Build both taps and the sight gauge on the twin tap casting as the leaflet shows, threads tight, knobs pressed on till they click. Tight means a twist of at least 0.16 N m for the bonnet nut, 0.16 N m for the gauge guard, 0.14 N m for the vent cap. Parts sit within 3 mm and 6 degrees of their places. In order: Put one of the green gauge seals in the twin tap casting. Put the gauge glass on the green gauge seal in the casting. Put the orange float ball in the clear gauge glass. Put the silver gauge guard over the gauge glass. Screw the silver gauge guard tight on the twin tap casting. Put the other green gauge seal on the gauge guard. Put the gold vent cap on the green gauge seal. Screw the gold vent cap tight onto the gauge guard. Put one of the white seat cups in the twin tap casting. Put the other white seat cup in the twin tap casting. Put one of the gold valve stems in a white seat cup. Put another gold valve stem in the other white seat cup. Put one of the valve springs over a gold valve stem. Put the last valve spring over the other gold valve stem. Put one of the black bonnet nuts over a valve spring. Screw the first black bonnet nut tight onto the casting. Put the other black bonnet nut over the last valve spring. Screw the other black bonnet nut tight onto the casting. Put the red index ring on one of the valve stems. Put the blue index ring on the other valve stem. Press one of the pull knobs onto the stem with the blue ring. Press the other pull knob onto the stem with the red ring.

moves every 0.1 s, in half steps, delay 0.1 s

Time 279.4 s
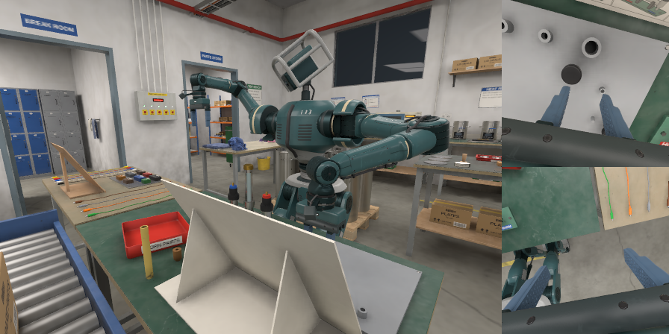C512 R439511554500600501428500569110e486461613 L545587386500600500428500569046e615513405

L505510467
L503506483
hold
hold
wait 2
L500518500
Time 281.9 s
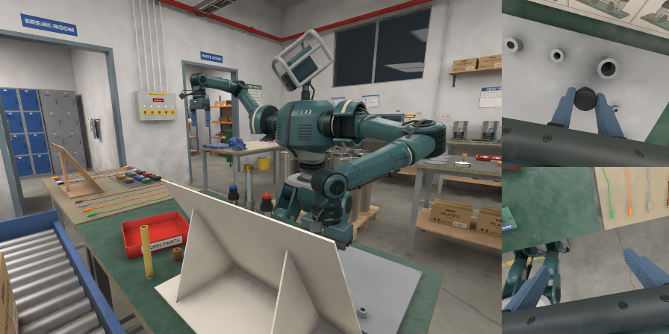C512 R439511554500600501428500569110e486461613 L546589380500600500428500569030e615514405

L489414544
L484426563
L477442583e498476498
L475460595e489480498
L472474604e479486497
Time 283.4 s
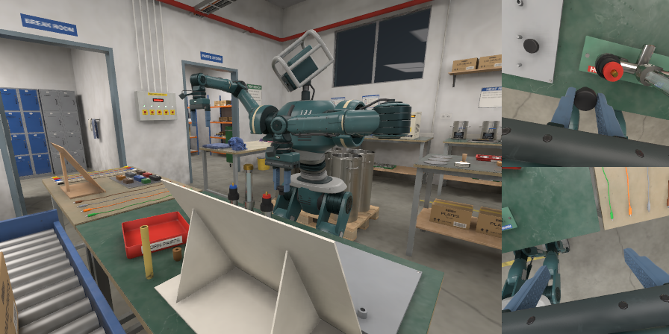C512 R439511554500600501428500569110e486461613 L527562448500600499428500569030e588503404

L466484603
L458484600
L448484594502500500500
L434482582
L422480566
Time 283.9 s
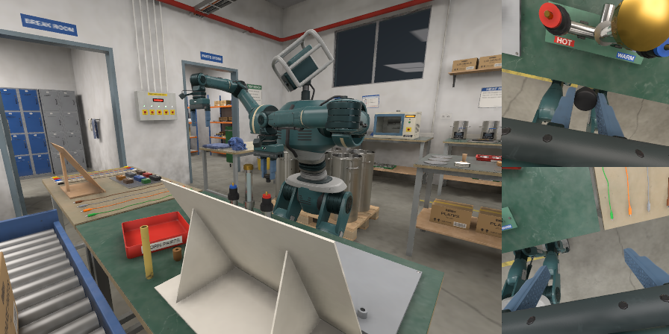C512 R439511554500600501428500569110e486461613 L517557475500600499428500569030e561500414

L415482538
L411484515
L416488483
L427494461
L439504451
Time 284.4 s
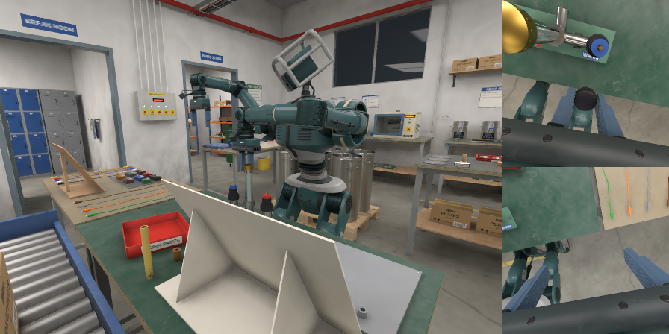C512 R439511554500600501428500569110e486461613 L495553483501600500428500569030e545499427

L454512455
L470516468
L483518481
L492514491
hold
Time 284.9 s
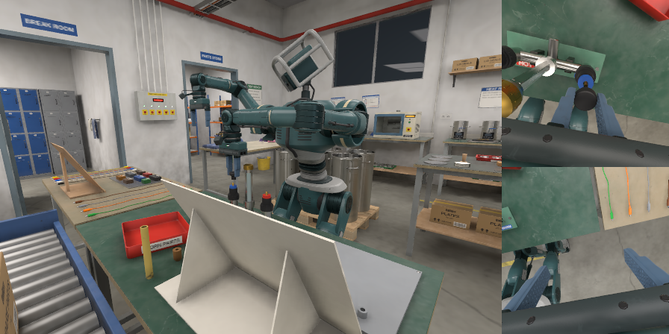C512 R439511554500600501428500569110e486461613 L485556474500600500428500569030e544501428

hold
hold
hold
L500506500
L500512500
L498514500
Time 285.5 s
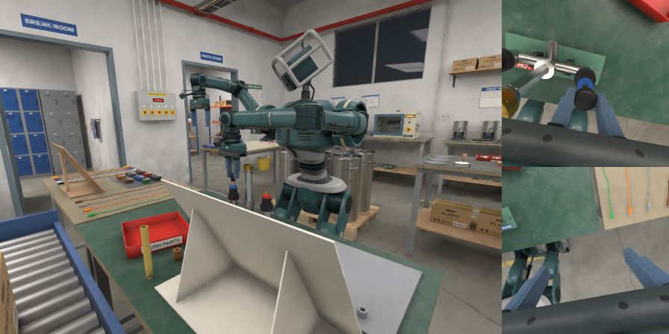C512 R439511554500600501428500569110e486461613 L485557473500600500428500569030e544502428

L498510500
L500508500
L500506500
hold
hold
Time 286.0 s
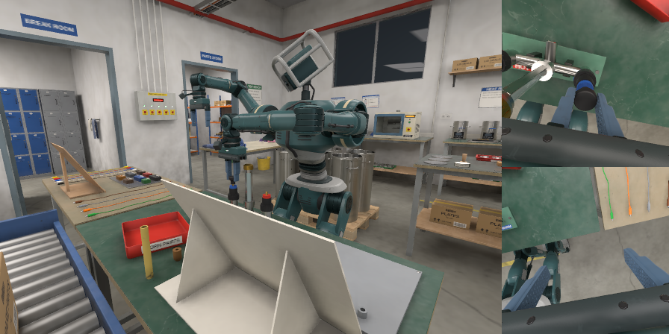C512 R439511554500600501428500569110e486461613 L484560473500600500428500569030e544503428

hold
L500518500
L500534500
L502530500
L500526500
L500514500
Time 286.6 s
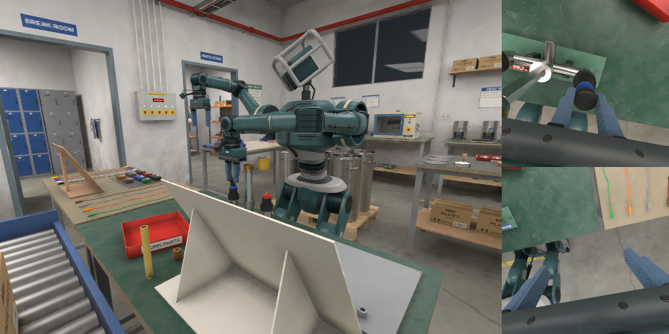C512 R440511555500600500428500569110e486461613 L484561473499600499428500569030e544504428

L500504500
L500498500
L500494500
L500494500
hold
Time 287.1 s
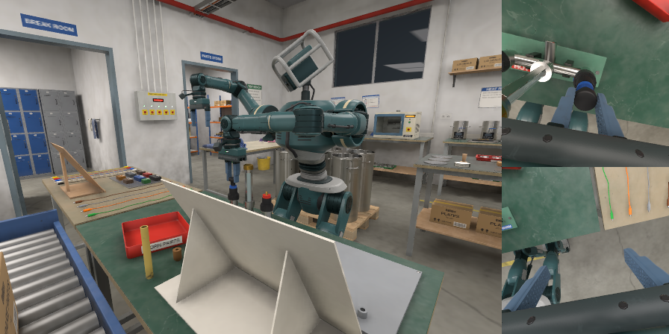C512 R439511554500600501428500569110e486461613 L484561473500600500428500569030e544504428

hold
L500498500
L500500500500500500510
hold
hold
hold
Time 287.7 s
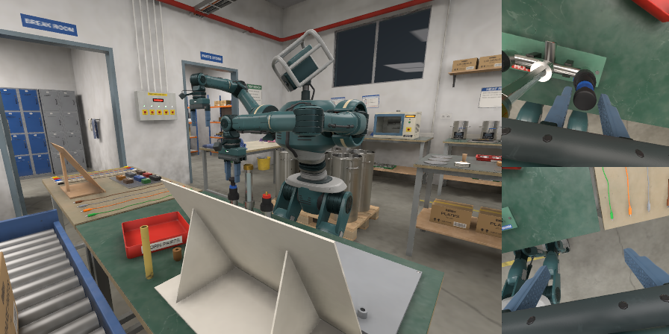C512 R439511554500600501428500569110e486461613 L484561473500600500428500569040e544504428

hold
hold
L500480502
L503460504500498500500
L512454512500496500500
L526464524500494500506e508472497
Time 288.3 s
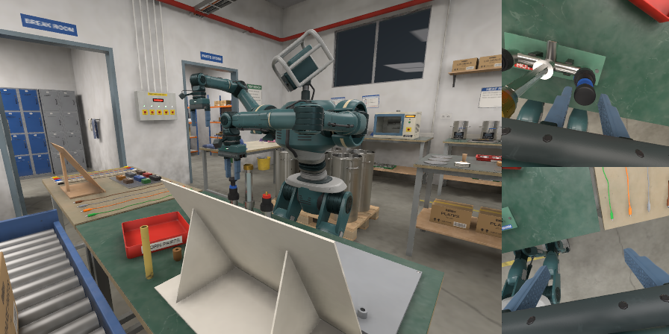C512 R439511554500600501428500569110e486461613 L485555474500600500427500569040e544500428

L546478543500492500500
L561494553500490500500
L574512543500492500500
L580524517500492500500
L586538492502492498500
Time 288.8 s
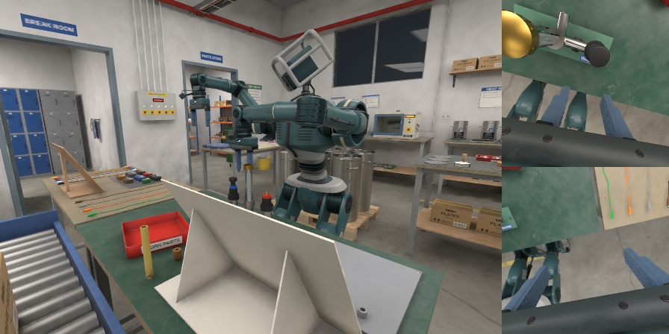C512 R439511555500600501428500569110e486461613 L497552483499600499423500564046e546497426

L588548469502492498500
L581552448500492500500
L572550433500490500500
L562546421500490498500
L556544412500492498500
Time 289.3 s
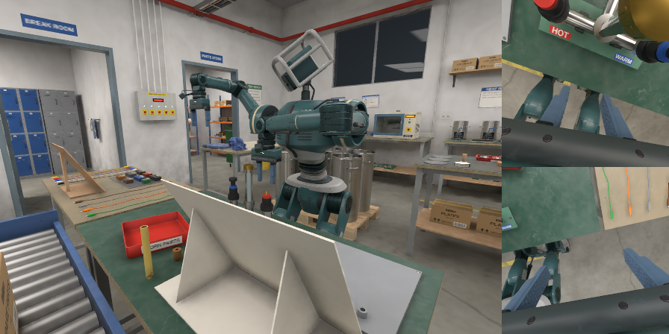C512 R439511554501600500428500569110e486461613 L520565472499600500418499557046e567504411

L550540409500492500500
L545538405500492500500e606514468
L543538404500492498500e600508480
L543538402498492498500
L543538404498492500500
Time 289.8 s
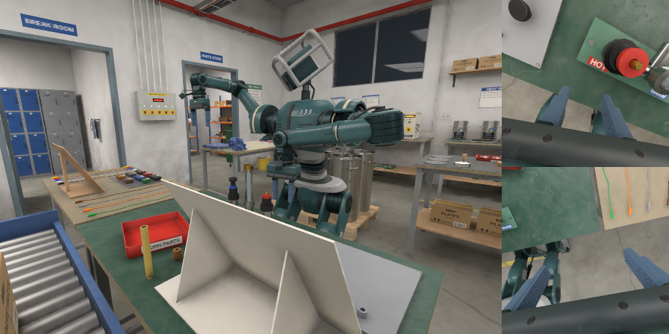C512 R439511554500600500428500569110e486461613 L532576448500600500414500551046e594508403

L543536402500490500500
L541536406500490500500
L536534413500492500500
L531530428498492500500
L526524439498492500500
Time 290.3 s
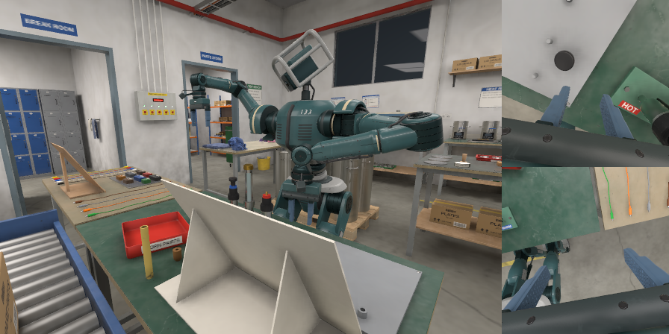C512 R439511554500600501428500569110e486461613 L542584426500600501410500544046e612511404

L520520458500494500500
L514516473500496500500
L506508487
L501502494
hold
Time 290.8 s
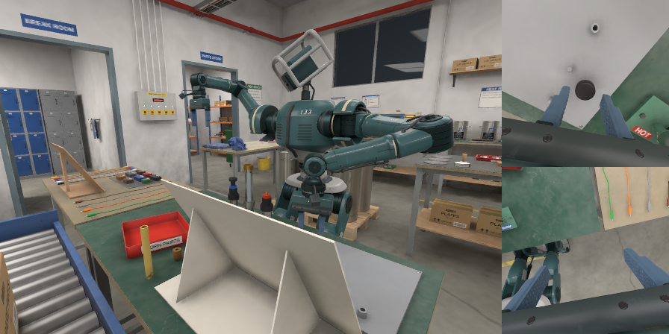C512 R439511554500600501428500569110e486461613 L547589416500600500408500540046e618513405

hold
hold
hold
L500516500
L498532500
L500534500
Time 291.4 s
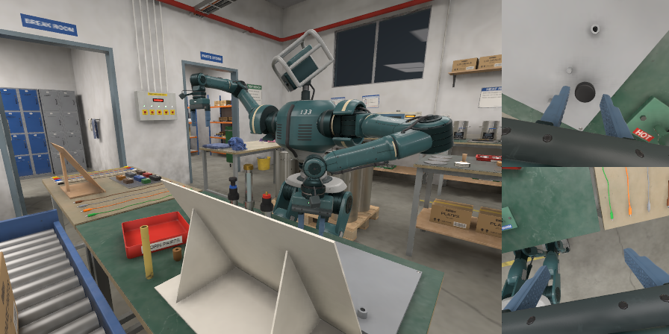C512 R439511554500600501428500569110e486461613 L547592416500600500408500540046e617514405

L500524500e492504499
L500512500e496498499
hold
hold
L500498500500500500473
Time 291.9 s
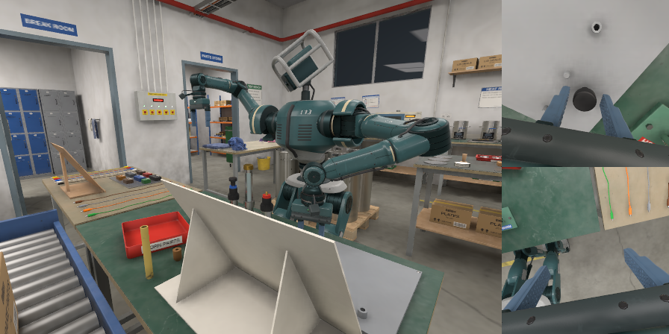C512 R439511554500600501428500569110e486461613 L547595416500600500408500540046e616514405

hold
hold
hold
hold
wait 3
L500478502500504500500
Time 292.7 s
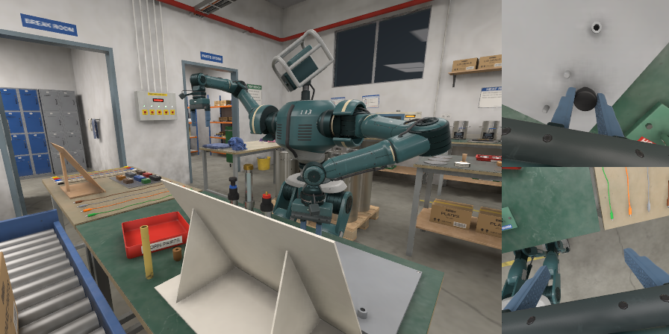C512 R439511554500600501428500569110e486461613 L547595416500600500408500540030e616514405

L497456505500510500500
L487432510500512500500
L479418518500512498500
L466414530500514498500
L456414540500514500500
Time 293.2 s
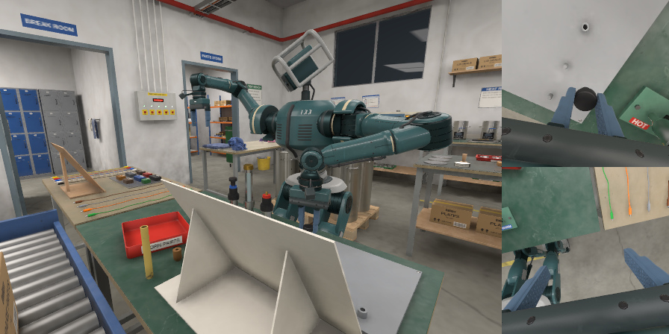C512 R439511554500600501428500569110e486461613 L544583418500600500412500547030e616510405

L447422549500514500500e436462494
Re502498500 L440428552500514500500
L438436555502514500500
L436440557502514500500
L438450557500514500500
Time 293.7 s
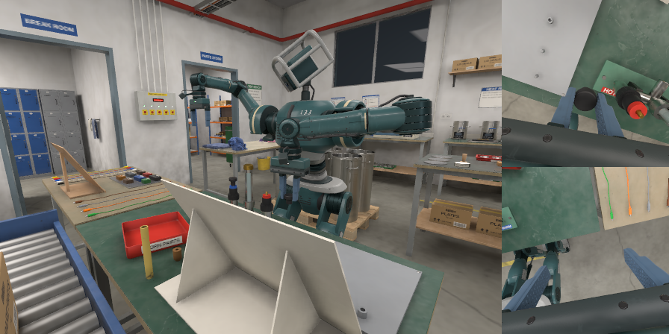C512 R439511554500600501428500569110e486461613 L529561432500600500419500559030e596499404

L442458552500514500500
L452476542500514500500
L463494532500512500500
L477512520500508502500
L487520510500506502500
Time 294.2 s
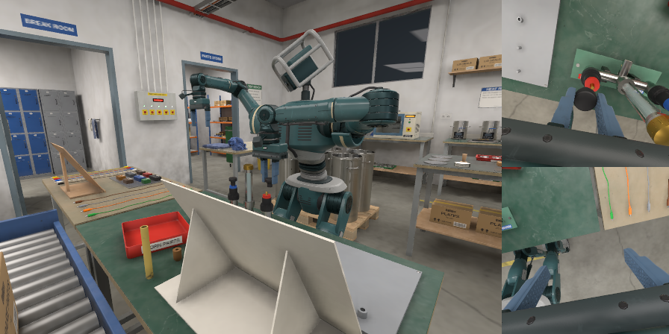C512 R439511554500600501428500569110e486461613 L517554442501600500426501567030e582496406

L495516505
hold
hold
hold
hold
L502506500
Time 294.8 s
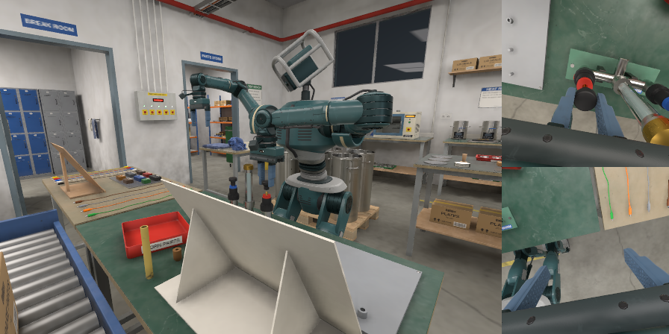C512 R439511554500600501428500569110e486461613 L515557444500600500428500569030e580498406

L502512500
L500514498
L498510498
L498508498
L500506500
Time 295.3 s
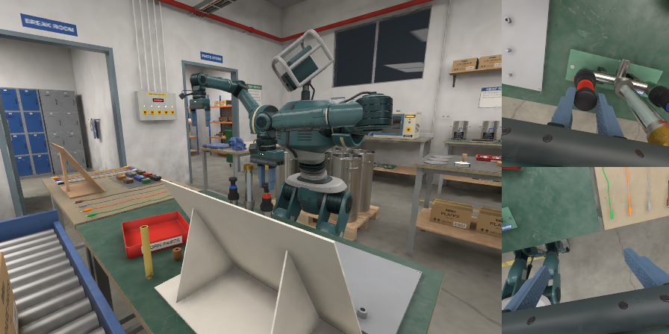C512 R439511554500600501428500569110e486461613 L515559444500600500428500569030e580499406

hold
hold
hold
L500518500
L500534500
L500528500
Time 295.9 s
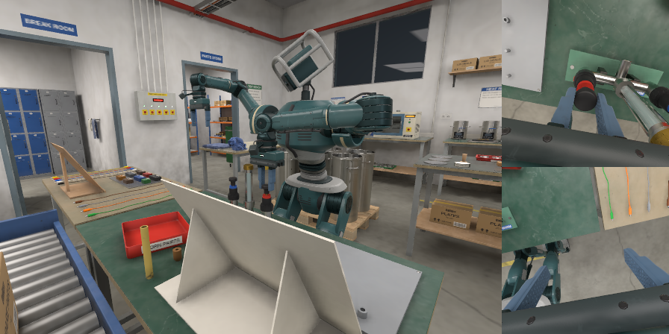C512 R439511554500600501428500569110e486461613 L515561444500600500428500569030e580500406

hold
L502514500
L502504500
L502498500
L502494500
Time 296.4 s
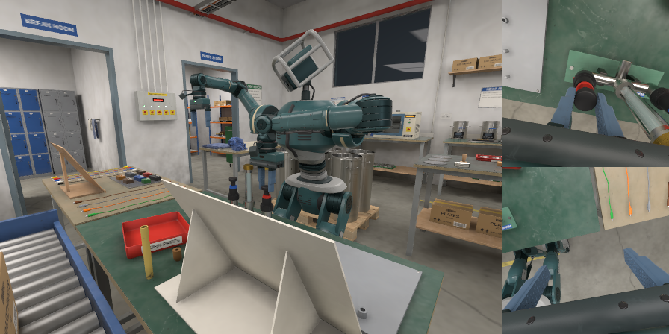C512 R439511554500600501428500569110e486461613 L515561444499600499428500569030e580500406

hold
L500496500
hold
hold
L500498500
L500500500500500500510
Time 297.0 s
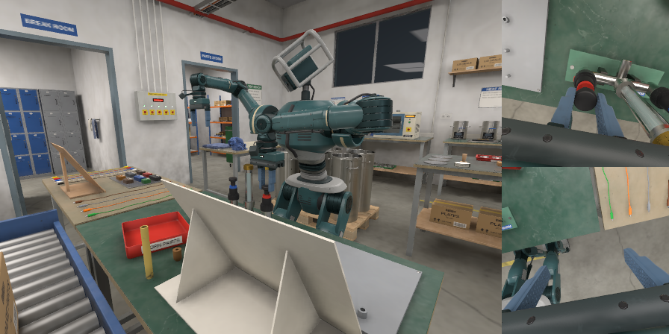C512 R439511554500600501428500569110e486461613 L515561444500600500428500569030e580500406

L500502500
hold
L500502500
hold
hold
L500478500
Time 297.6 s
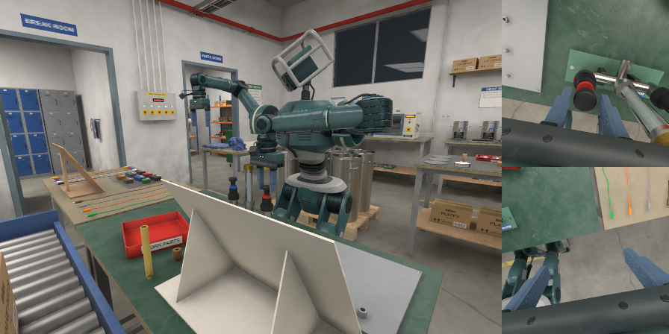C512 R439511554500600501428500569110e486461613 L515561444500600500428500569040e580500406

L504456501
L522442500
L545440501500500500520
L567440501
L581440501e574468496
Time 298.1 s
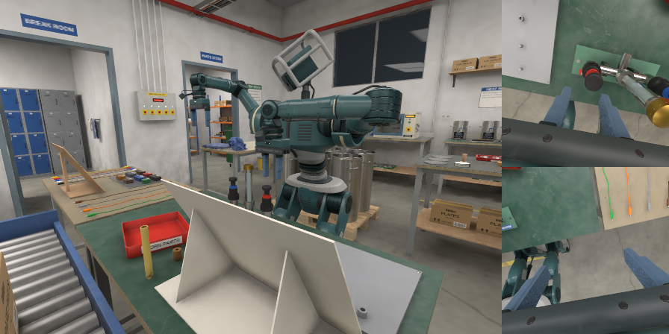C512 R439511554500600501428500569110e486461613 L523547444499600500428500569050e588494405

L587446500
L583450501
L573460502
L559468502
L543480501
